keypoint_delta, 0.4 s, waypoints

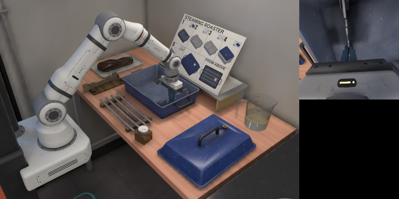R 99 884 1261, 3 100 2, -61 0 80, 4. Base. Camera 1781, -1 57 82, 100 2 0

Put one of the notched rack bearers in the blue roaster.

R500500500509501489492501511 B500500500
